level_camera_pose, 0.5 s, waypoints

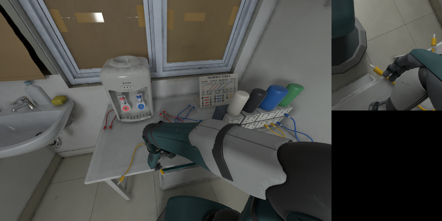R -7 564 249, 52 80 31, -67 60 -43, 55, tips 15 14 124, 21 83 126, 4 84 125. Base. Camera 1397, 0 66 75, 100 0 0
R498641312552580531433560457055t500500500i500500500m500500500 B500500500

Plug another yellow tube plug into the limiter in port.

R497644315560578518430562466031t500509500i500486500m500485500
